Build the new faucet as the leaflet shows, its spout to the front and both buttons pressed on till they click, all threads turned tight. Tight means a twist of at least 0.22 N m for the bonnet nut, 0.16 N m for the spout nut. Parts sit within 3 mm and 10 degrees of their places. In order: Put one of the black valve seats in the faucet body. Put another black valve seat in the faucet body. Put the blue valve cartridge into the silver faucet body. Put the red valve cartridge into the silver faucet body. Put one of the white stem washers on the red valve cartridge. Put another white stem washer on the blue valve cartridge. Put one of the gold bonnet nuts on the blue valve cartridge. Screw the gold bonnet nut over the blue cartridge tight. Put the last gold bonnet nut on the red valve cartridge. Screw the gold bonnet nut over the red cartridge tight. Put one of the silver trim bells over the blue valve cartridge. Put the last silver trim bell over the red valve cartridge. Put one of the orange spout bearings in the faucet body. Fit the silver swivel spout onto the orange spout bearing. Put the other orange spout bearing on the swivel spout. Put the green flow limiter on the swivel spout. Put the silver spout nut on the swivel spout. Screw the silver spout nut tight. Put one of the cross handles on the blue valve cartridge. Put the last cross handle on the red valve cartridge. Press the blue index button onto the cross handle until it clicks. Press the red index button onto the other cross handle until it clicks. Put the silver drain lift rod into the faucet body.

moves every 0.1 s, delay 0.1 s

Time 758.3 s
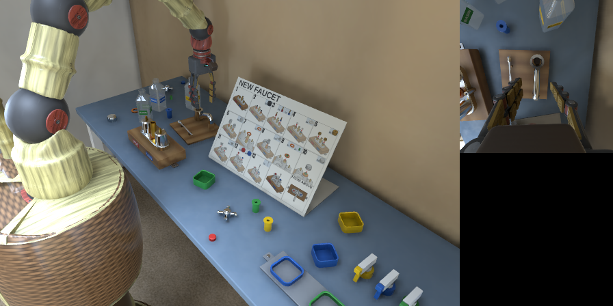C536 R475676575499600499581501559063e435542501

R500502499
hold
hold
hold
R498508499500500500466
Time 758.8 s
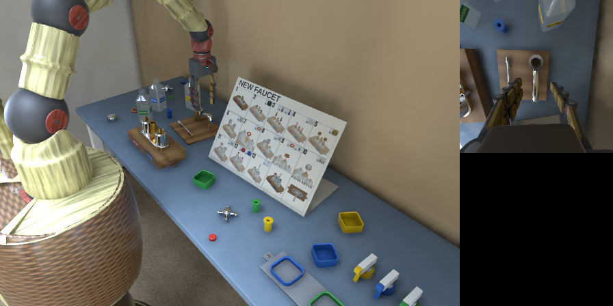C536 R475677575500600500581500559063e435543501

R497517499
R497526499500501500500
R499525500
R499524498
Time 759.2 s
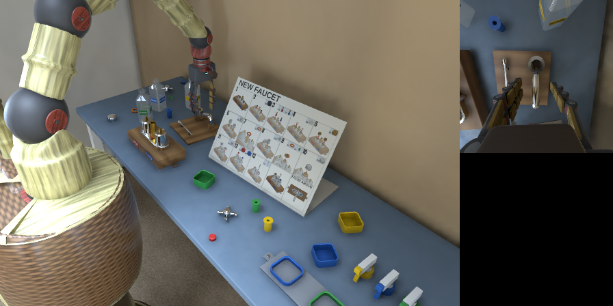C536 R474685576500600499581500558063e436547503

R500519498501501500500
R500511498
hold
hold
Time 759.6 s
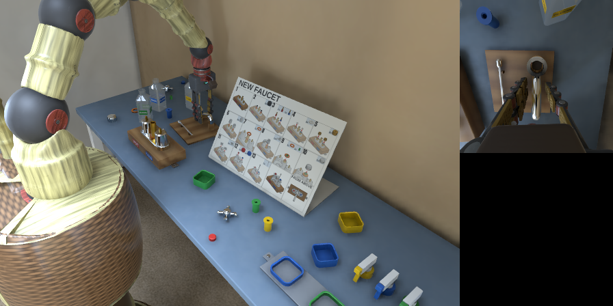C536 R474693575500600500582500558035e437552506

R500497499500500500479
hold
hold
hold
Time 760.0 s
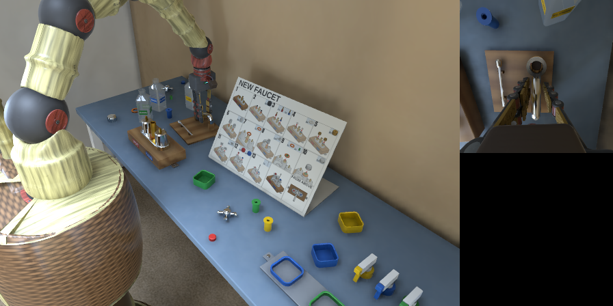C536 R474692576500600500582500558029e437552506

hold
hold
hold
hold
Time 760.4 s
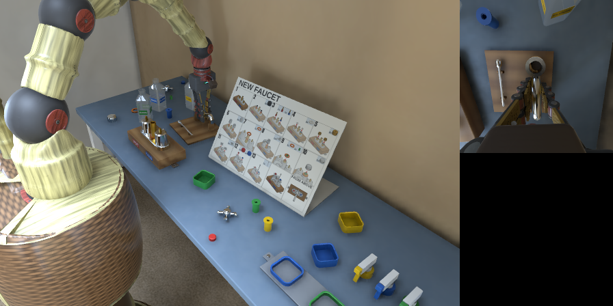C536 R474692576500600500582500558018e437552506

hold
hold
R499496499
R499489499
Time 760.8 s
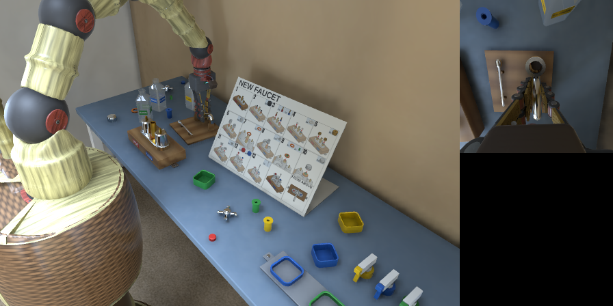C536 R474692576500600500582500558018e437552506

R499479498
R498469496501503500500
R494465493500507500500
R488467487500512500500
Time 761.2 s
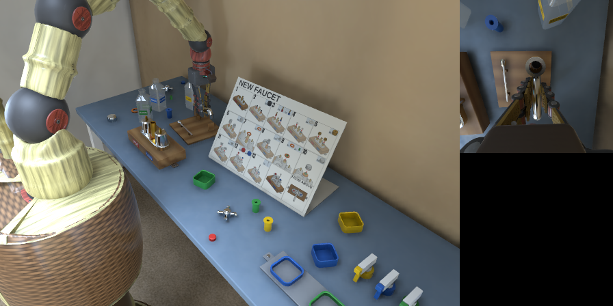C536 R473685575500600500583500555018e436548504

R483473483500516500500
R479480479500519500500
R477484478500519500500
R476487476499519501500
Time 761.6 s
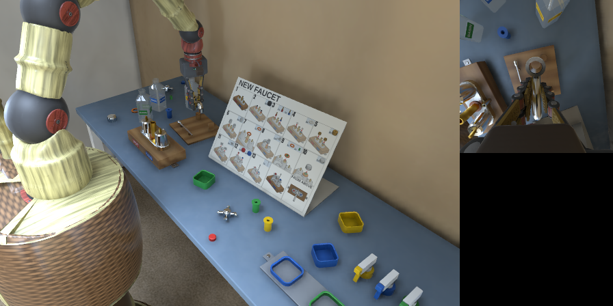C536 R466675569501600501594499535018e431537497

R476488476499519501500
R476488476500520501500
R475488476500519500500
R475488476500519500500
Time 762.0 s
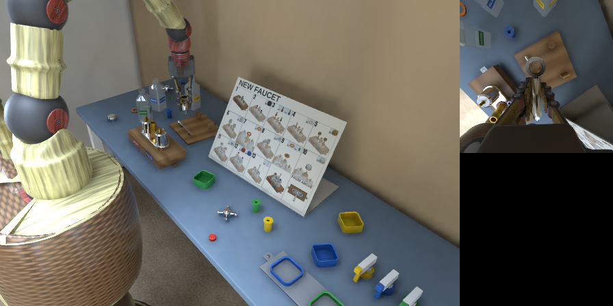C536 R456671559500600501600500508018e425530490

R475488476499519500500
R475489475499519501500
R476488476500519501500
R476488476500519501500
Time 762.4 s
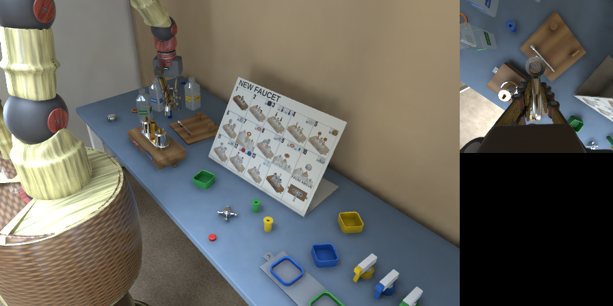C536 R446667550500600500598500482018e418523483

R476488476500520501500
R475489476500520500500
R475489476500519500500
R475489476499519501500
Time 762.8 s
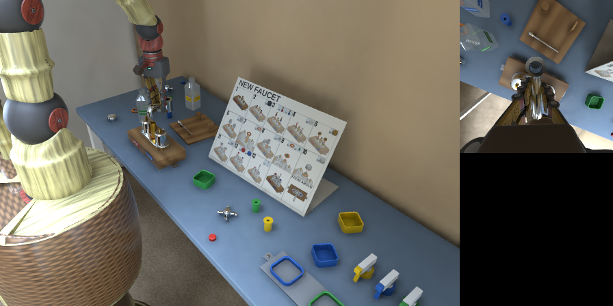C536 R436663541501600501590500456018e412517474

R476490476499519501500
R476493476500519501500
R477498476500518500500
R482503481500514500500
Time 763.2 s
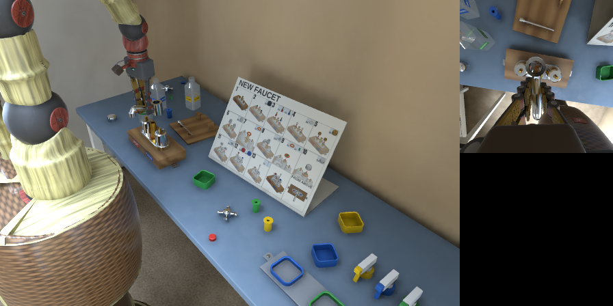C536 R427661532500600501575500434018e407513466

R488508488499510501500
R494508494500505501500
R498506498
R500502498
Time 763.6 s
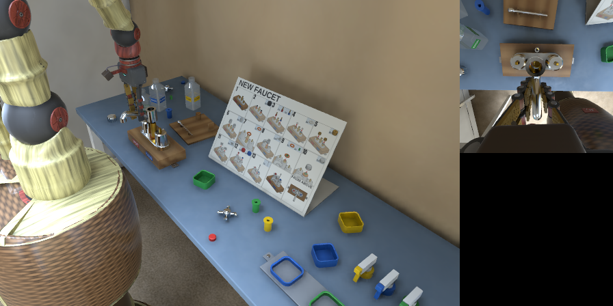C536 R422664528500600500566500425018e405513465

hold
R499498498500500500500
hold
R500498499
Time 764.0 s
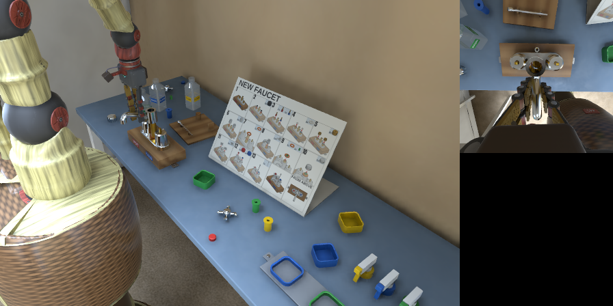C536 R422665528500600500566500425018e405513465

R501498498500499500500
R503499496500498500500
R503501495500497500500
R502503496500496500500
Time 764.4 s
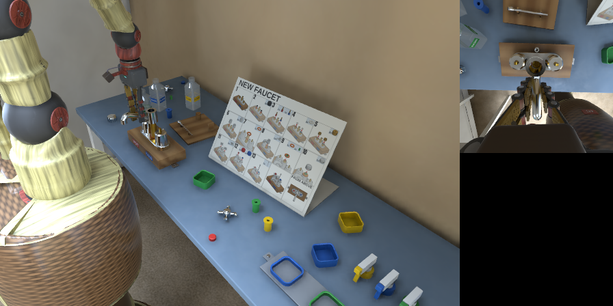C536 R423665527500600500567500426018e405513465

R500505498500496500500
R500507499
R500509499
R500510498
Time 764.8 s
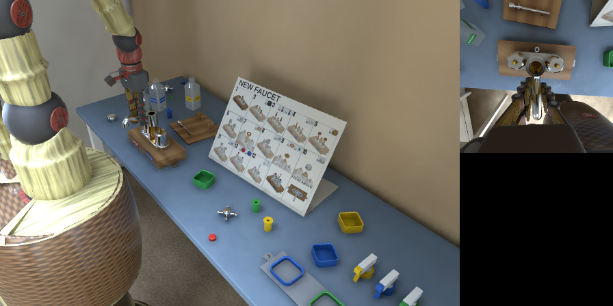C536 R423668527500600500570500429018e406514467

R500510499500499500500
R500511499
R500511499
R500511499
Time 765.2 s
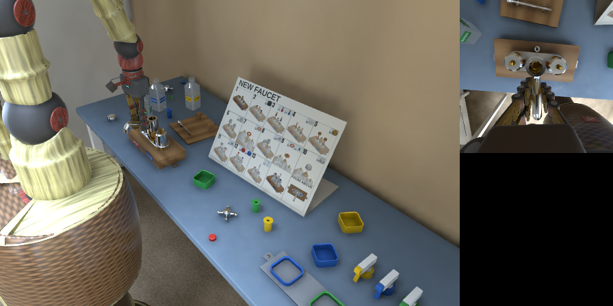C536 R423674527500600499571500430018e407517471

R500511499
R500510499
R500507499501500500500
hold
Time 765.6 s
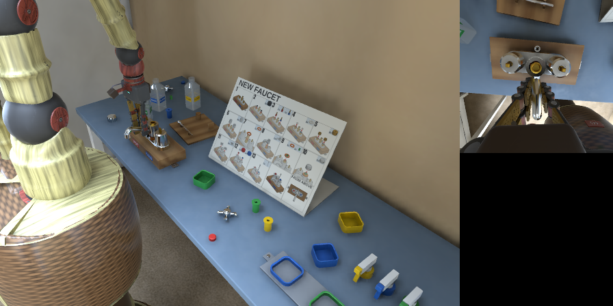C536 R423679527500600499571500430018e408520474

R500499499
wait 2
R500499499500500500510
R500499499500500500509
hold
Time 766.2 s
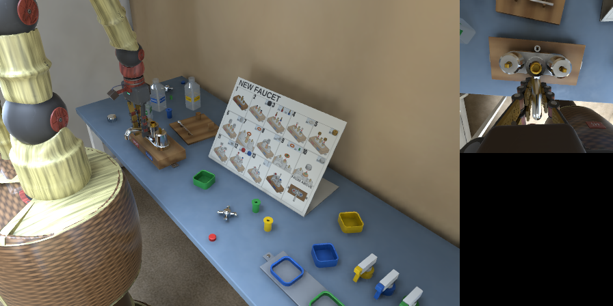C536 R423679527499600499571500429018e408520475

hold
hold
hold
R499493499
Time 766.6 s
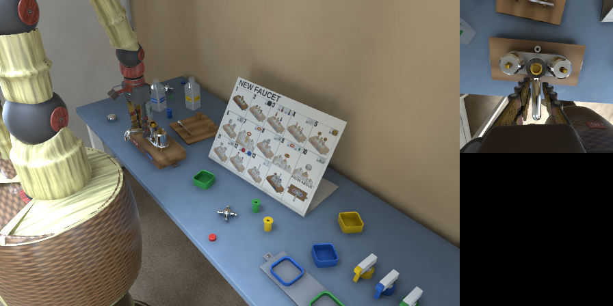C536 R423680527499600500571500429027e408520475

R498485501
R496475510501501500530
R493470522
R489469535500502500500
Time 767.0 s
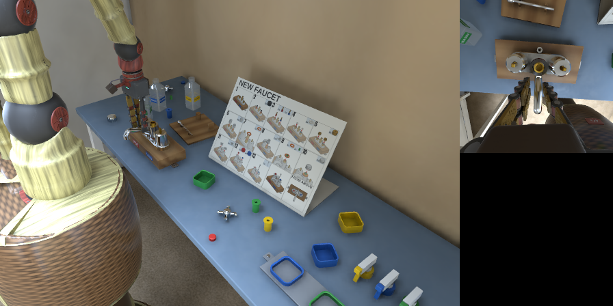C536 R422673530500600500570501429027e407518473

R485475544499502500500
R484481551500502500500
R483485552500502500500
R483486552501503500500
